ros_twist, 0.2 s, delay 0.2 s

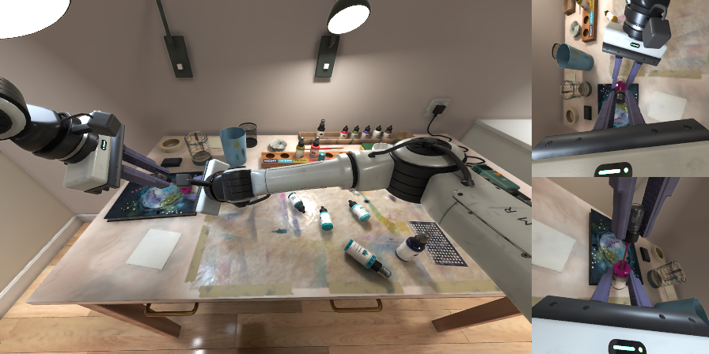R 533 212 74, 51 66 -55, 83 -20 52, 32. L 479 237 171, 47 -23 -85, -88 -19 -43, 23. Base. Head -2 42. Camera 153 -3 459, 74 -3 -67, -3 -100 0

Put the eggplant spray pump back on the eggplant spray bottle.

right_twist: {linear: {x: 0.000, y: 0.000, z: 0.000}, angular: {x: 0.00, y: 0.00, z: 0.00}}
right_gripper: {position: 0.025}
left_twist: {linear: {x: 0.028, y: -0.018, z: -0.054}, angular: {x: 0.00, y: 0.00, z: 0.00}}
left_gripper: {position: 0.017}
cmd_vel: {linear: {x: 0.000, y: 0.000}, angular: {z: 0.00}}
head: {pan: 0.00, tilt: 0.00}
